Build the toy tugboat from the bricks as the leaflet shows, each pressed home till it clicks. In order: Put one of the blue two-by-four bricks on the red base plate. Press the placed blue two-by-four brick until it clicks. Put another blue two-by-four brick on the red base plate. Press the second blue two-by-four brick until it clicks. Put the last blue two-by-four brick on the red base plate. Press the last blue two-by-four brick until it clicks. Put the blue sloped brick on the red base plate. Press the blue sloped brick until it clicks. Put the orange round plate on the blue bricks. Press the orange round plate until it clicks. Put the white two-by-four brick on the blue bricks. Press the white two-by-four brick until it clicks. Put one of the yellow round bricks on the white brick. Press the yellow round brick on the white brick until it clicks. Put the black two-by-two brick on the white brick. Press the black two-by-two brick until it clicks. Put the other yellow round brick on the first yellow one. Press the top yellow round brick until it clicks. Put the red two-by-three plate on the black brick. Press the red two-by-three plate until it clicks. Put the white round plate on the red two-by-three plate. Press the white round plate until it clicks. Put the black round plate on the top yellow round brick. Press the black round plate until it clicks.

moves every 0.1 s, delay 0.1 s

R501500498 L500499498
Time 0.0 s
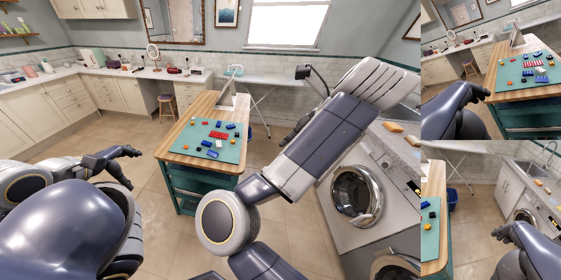C539 R564568336470593522577509563096t515488623i521606624m504606625r487607622l472604602e508566275 L440588321532592522512519403096t515512623i521394624m504394625r487393622l472396602e406605237 E529540

B501502502
B505508506
L500500500 B511516511
R498500502 L499501502 B516523516
B520530521
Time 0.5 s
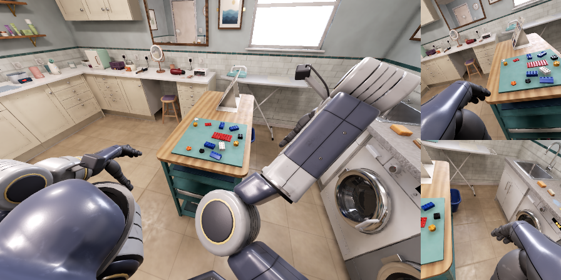C539 R563567336470593522577509563096t515488623i521606624m504606625r487607622l472604602e508566276 L439588321532592523512520403096t515512623i521394624m504394625r487393622l472396602e406605237 E529540

B523537526
B527543530
B530548534
B532551537
B533554538
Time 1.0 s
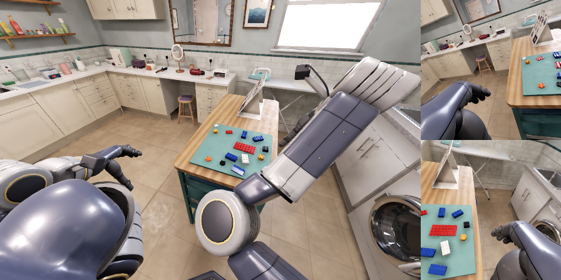C539 R563568336470593522577510563096t515488623i521606624m504606625r487607622l472604602e508566276 L439588321532592522512519403096t515512623i521394624m504394625r487393622l472396602e406605237 E529540

B535556539
B535557540
B535557540
B534555539
B533552537
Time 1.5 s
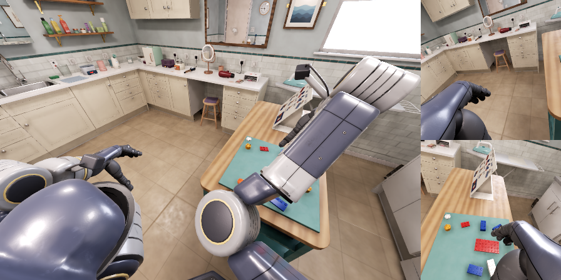C539 R563568336471593522577510563096t515488623i521606624m504606625r487607622l472604602e511566272 L439588321532592522512519403096t515512623i521394624m504394625r487393622l472396602e408605234 E529540

B530548535
B528544531
B525538527
B521532523
B516526519
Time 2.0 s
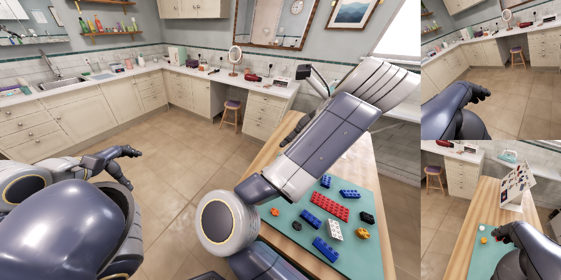C540 R564568336471593522577510563096t515488623i521606624m504606625r487607622l472604602e510565273 L440588320532592522512519403096t515512623i521394624m504394625r487393622l472396602e408605234 E529540

B512518513
B507510507
hold
hold
hold
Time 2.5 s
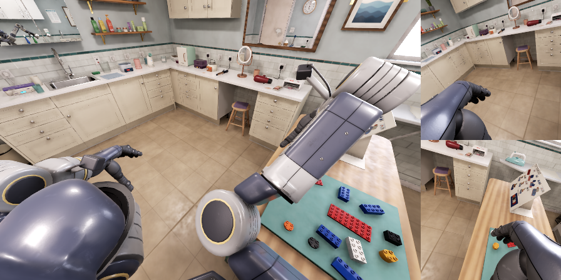C539 R564568335471593522577510563096t515488623i521606624m504606625r487607622l472604602e509565275 L440588320532592522512519403096t515512623i521394624m504394625r487393622l472396602e407605236 E529540

hold
hold
hold
hold
hold
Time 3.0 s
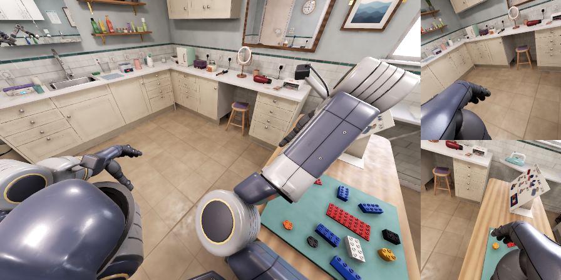C539 R564568336471593522577510563096t515488623i521606624m504606625r487607622l472604602e508566275 L440588321532592522512519403096t515512623i521394624m504394625r487393622l472396602e406605236 E529540

hold
E489501
E466503
E433506
E401508
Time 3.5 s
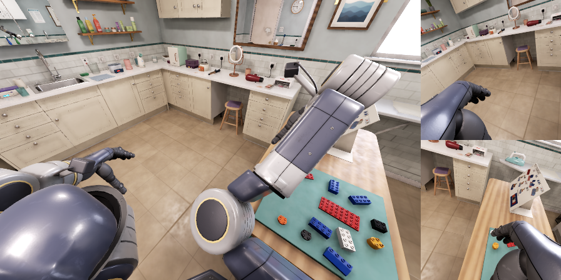C540 R555567341469593519572510569096t515488623i521606624m504606625r487607622l472604602e505565276 L432588316530592525520519404096t515512623i521394624m504394625r487393622l472396602e406605229 E524540

E376511
E362512
E360512
E372511
E396509
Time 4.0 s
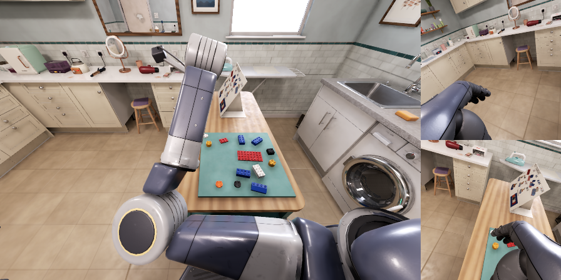C543 R463566349464593493504510599096t515488623i521606624m504606625r487607622l472604602e471564267 L392587246505592539581519444096t515512623i521394624m504394625r487393622l472396602e432604165 E481544

E430506
hold
hold
hold
hold
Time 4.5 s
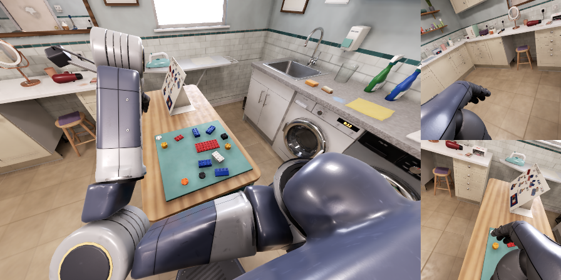C545 R436566337467593484480510598096t515488623i521606624m504606625r487607622l472604602e463564259 L391586220496592539592519465096t515512623i521394624m504394625r487393622l472396602e450603151 E467545

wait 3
R501499500
R501496502501500501500
R502491507503501502500e499503508
R503486511505502504500e499505512
R503480515506503505500e499505517
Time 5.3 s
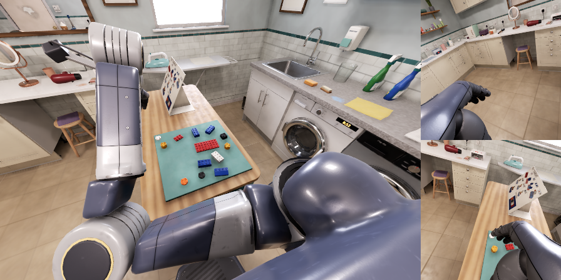C545 R435562340464593489481505598096t515488623i521606624m504606625r487607622l472604602e463565262 L391586220495592539592519466096t515512623i521394624m504394625r487393622l472396602e450603151 E467545

R504474518508503506500e499505522
R504471520510503507500e500509527
R504467521511503507500e501509530
R505465520512503507500e503507534
R505465519513502506500e506509539
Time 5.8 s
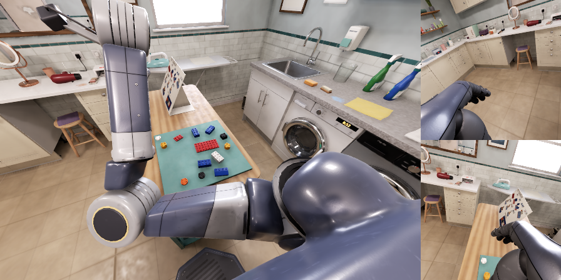C545 R436547350454589506487486598096t515488623i521606624m504606625r487607622l472604602e463567274 L391586220495592539592519465096t515512623i521394624m504394625r487393622l472396602e450603151 E467545

R504466517514501504500e509511541
R502470515515500503500e513513543
R500476513514499501500e517513545
R499484512512498498500e521512545
R497493511511497496500e526513545
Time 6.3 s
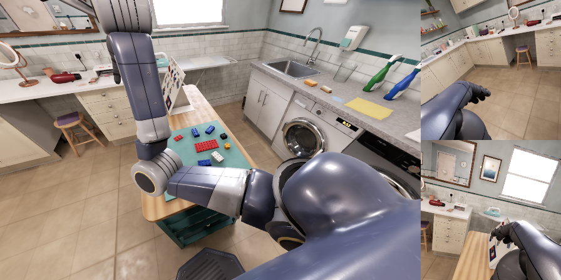C545 R436531360451582529488460591096t515488623i521606624m504606625r487607622l472604602e469573298 L391586220495592539592519466096t515512623i521394624m504394625r487393622l472396602e450603151 E467545

R495503511509497494500e530512544
R495515512506497491500e534511542
R497526513503497489500e537511538
R499536514501497488500e539511534
R503545516498497487500e540510530
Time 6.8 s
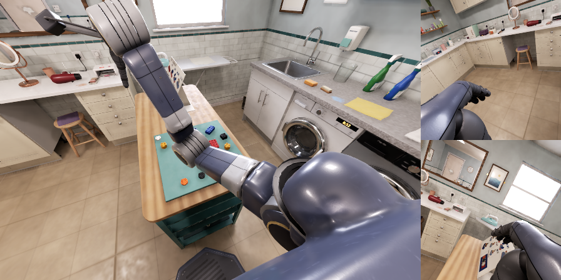C545 R434539367463585537476452585096t515488623i521606624m504606625r487607622l472604602e486580321 L391586220495592539592519466096t515512623i521394624m504394625r487393622l472396602e450604151 E467545

R508552517495498486500e541509526
R513556516492500486500e541507522
R518558515490501487500e540506518
R523559514489502488500e539507514
R526556511489502489500e536506511
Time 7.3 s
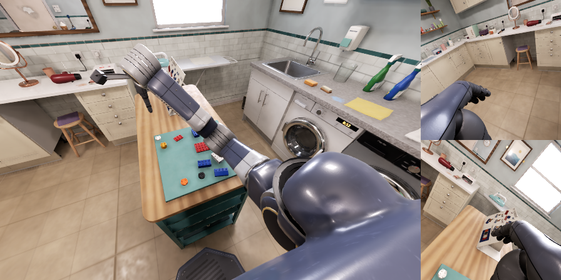C545 R441571376487596525465472589096t515488623i521606624m504606625r487607622l472604602e509584335 L391587219495592539592519466096t515512623i521394624m504394625r487393622l472396602e450604151 E467545

R527552508489503490500e532505508
R526547506489503491500e528503506
R525540504490503493500e524503504
R522533502492503494500e520502502
R518525500494503495500e515501501
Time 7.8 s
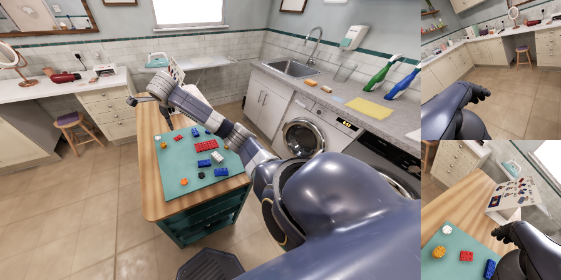C545 R455598379505600505468497595096t515488623i521606624m504606625r487607622l472604602e526587339 L391586219495592539592519465096t515512623i521394624m504394625r487393622l472396602e450603150 E467545

R513517499495502497500e510501501
R508510499497501498500e505500501
hold
hold
hold
hold
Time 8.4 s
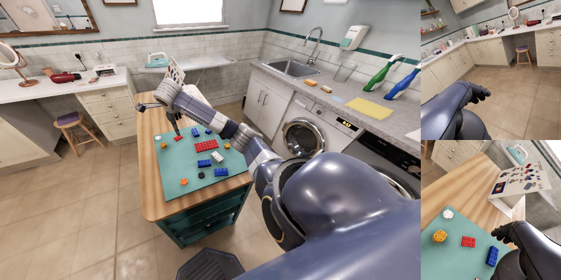C545 R460605379510599499470504595096t515488623i521606624m504606625r487607622l472604602e532588339 L391586219495592539592519466096t515512623i521394624m504394625r487393622l472396602e450603151 E467545

hold
R502499499
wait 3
Rm500499500
Ri498500500m500488501r500494501l500499500
Ri496500500m500457488r500467498l502482507
Ri495500500m501442464r502438474l505451500
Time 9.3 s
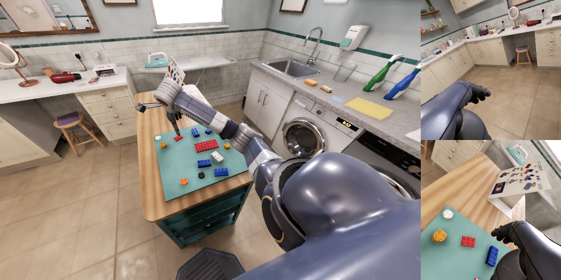C545 R460605379510600499470504595096t515488623i521606624m504603626r487606622l472604602e532588339 L391586219495592539592519466096t515512623i521394624m504394625r487393622l472396602e450603151 E467545

Rm502456455r502445453l507438474
Ri498500500m502480465r503469452l505456455
Rm501495485l503484459
Rm501498493r500499491
Rm500500495r500500498
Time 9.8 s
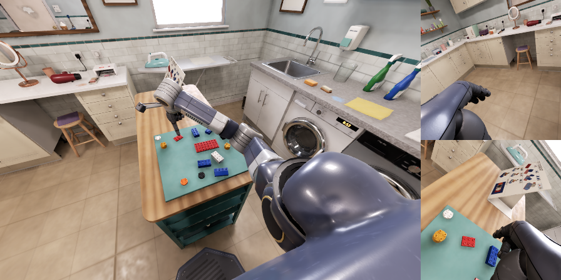C545 R460605379510600499470504595072t515488623i516605624m506544578r490539571l478538564e532588339 L391586219495592539592519466096t515512623i521394624m504394625r487393622l472396602e450603151 E467545

R504501502t500507501i500493501r500501496l500500497
R511506508500498499500t500512501i500489501
R517511513501495498500t500513501i500488501
R520513516502491497500t500513500i500487500
R521513517503489495500t500513500i500486500
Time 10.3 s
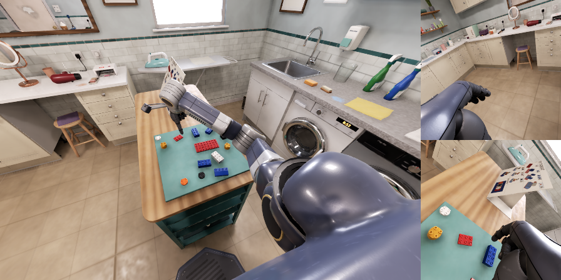C545 R465608383512599501465504594053t515500624i516593625m506544574r490540567l478539559e538590339 L391586219495592539592519465096t515512623i521394624m504394625r487393622l472396602e450603151 E467545

R522513517503488495500t500513500i500487500
R521513517504487495500t500505500i500496500r500500499
R521513517504487495500t500514499i500487499m500500498r500500497l501501499e522503496
R521514517504488496500t500503500i500497500m500499500r500500499l501500500
R521514517504488496500t500502500m500500501
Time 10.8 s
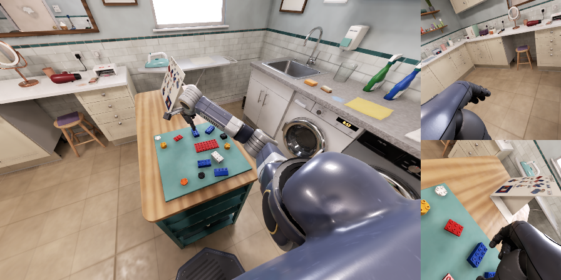C545 R476615393520597510446503584032t515514624i516578625m506544574r490540566l478539559e547593337 L391586219495592539592519466096t515512623i521394624m504394625r487393622l472396602e450603151 E467545

R522514516505488496500r500500501l500500501
R521513516505488496500
R521513516505487496500
R521514516505487496500
R521516515505488497500
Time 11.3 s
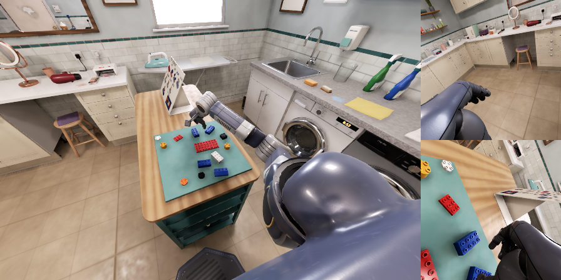C545 R487623403524594524427501569029t515516624i516577625m506544575r490540566l478539559e557596333 L391586219495592539592519465096t515512623i521394624m504394625r487393622l472396602e450604151 E467545

R521515516505489498500e515504492
R520515515504491498500e513502494
R516513512503494499500
R511509507502497499500
R505504503
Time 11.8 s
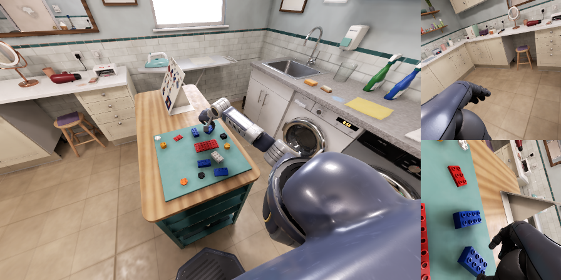C545 R498631412523591535416500554029t515516624i516577625m506544575r490540566l478539560e563599329 L391586219495592539592519465096t515512623i521394624m504394625r487393622l472396602e450603150 E467545

hold
L500500499
hold
hold
R500506499500499501500t500504500i500497500
R499514500t500506500i500496500
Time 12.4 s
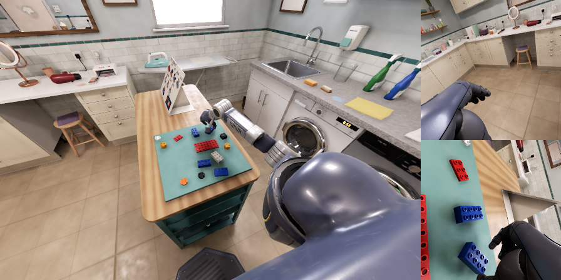C545 R499633413523590536415500553029t515516624i516577625m506544575r490540566l478539560e564599328 L391586220495592539592519466096t515512623i521394624m504394625r487393622l472396602e450603150 E467545

R500515500i500496500
R500512499t500504500i500496500
R500506499t500504500i500496500
Ri499496500
Rt499504500i499496500
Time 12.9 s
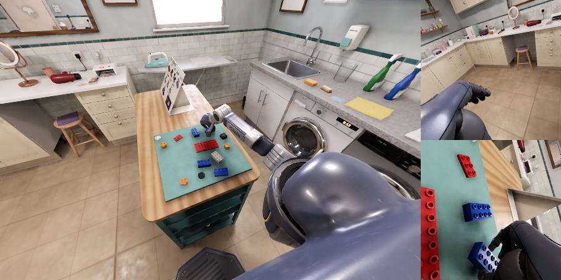C545 R499639413522590536415500553020t515523624i516571625m506544575r490540566l478539560e563602327 L391586220495592539592519465096t515512623i521394624m504394625r487393622l472396602e450603150 E467545

Rt500504500i500496500
Rt500501500i500499500
R501497499t501510498i501490498m500500498r500500499l501500499
R501486499t502519494i503481494m500500497r500500497l501500497
R501476499t503525491i504475491m500500497
R500481499t502524492m500500497r500500497l501500497
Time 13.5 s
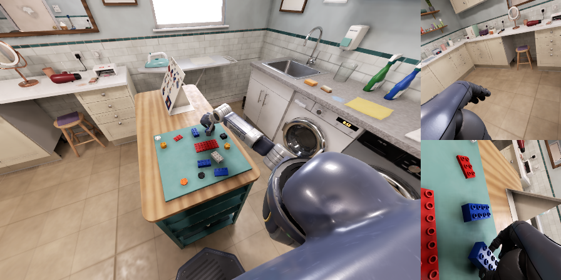C545 R499635413522590536415500553014t515527624i516568625m506544572r490540564l479539558e563600328 L391586220495592539592519465096t515512623i521394624m504394625r487393622l472396602e450603150 E467545

R500493499t502525492i503475491m500500497r500500497l501500498
Rm500500497l501500498
Rm500500497r500500497l500500498
R500499497
R499499488501504500500m500500497r500501497l500500498
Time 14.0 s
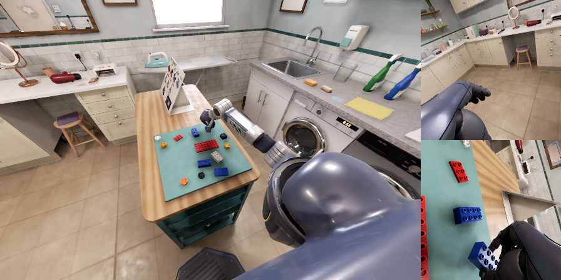C545 R499632413522591536415500553014t515527624i516567625m506544568r490540561l479539555e563599328 L391586220495592539592519466096t515512623i521394624m504394625r487393622l472396602e450603150 E467545

R498499477501510500500e504507492
R496498468500517500500t503525491m500500497r500501498l500501498
R495496465500522500500
R494497464501525500500
R495498463501526500500t503525492m500501498r500501499l500501499
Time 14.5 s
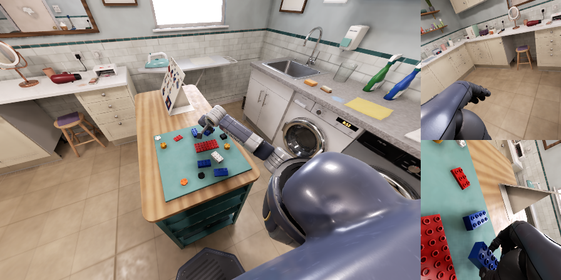C545 R497632400530590531430499571014t515527624i516567625m506544564r490541557l478540552e563605324 L391586220495592539592519466096t515512623i521394624m504394625r487393622l472396602e450604151 E467545

R495499464501525500500
R496501467501523500500
R497504471500517500500r499501499l500501500e485506501
R498507477499511499500
R499508487500506499500
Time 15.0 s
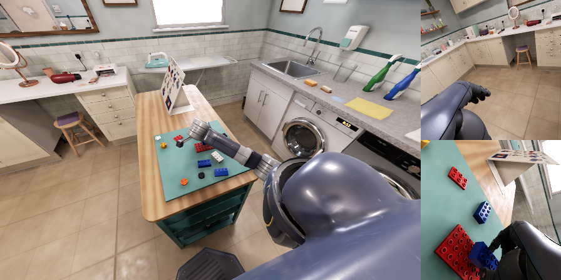C545 R495632382539590518466497594014t515527624i516567625m506545562r490542556l478541551e555611323 L391586220495592539592519465096t515512623i521394624m504394625r487393622l472396602e450603151 E467545

R500507496
R500504499499500500500
hold
hold
hold
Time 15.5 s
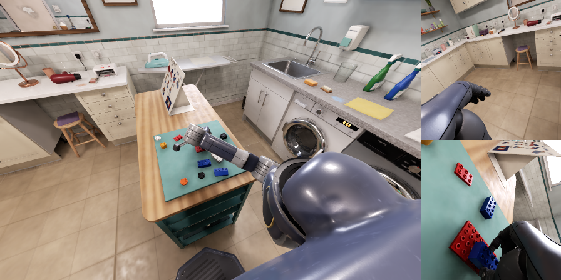C545 R495635378541590515471497596014t515527624i516567625m506545562r489542556l478542551e553612322 L391586220495592539592519465096t515512623i521394624m504394625r487393622l472396602e450603150 E467545

R501500500500499500500
R502501500
R502504500499499501500
R501506499
R501505499500500500500
hold
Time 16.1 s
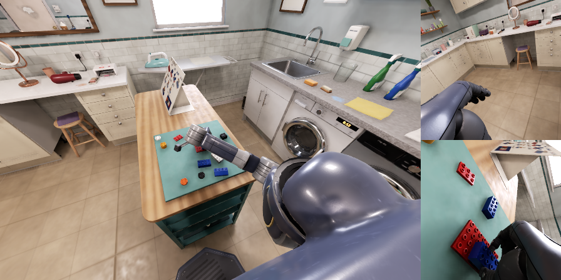C545 R495636378540590515469498595014t515527624i516567625m506545562r489542556l478542551e554613321 L391586220495592539592519466096t515512623i521394624m504394625r487393622l472396602e450603150 E467545

hold
hold
R500503499t504531488i504470488r500501500
R500506499t505532487i505469487
R500507499t505533487i503468486
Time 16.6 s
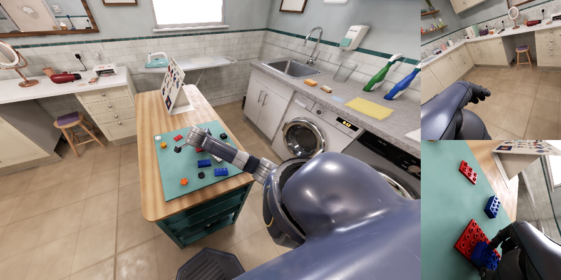C545 R495638378540590515469498595014t515527624i521567625m506545562r490543556l478542551e554613321 L391586220495592539592519466096t515512623i521394624m504394625r487393622l472396602e450603150 E467545

R500509499
R501509500
R501510499t506534486i506470488
R501511499
R502510500
